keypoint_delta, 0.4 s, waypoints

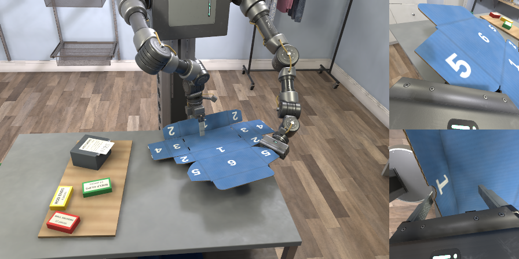R 43 830 1202, 12 99 -11, 32 -15 -94, 110. L 290 825 949, -61 42 -67, -74 0 67, 0. Base. Camera 876, 2 57 82, 100 -4 0

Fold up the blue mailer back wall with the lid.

R513509458487477547488528545 L500500500 B500500500
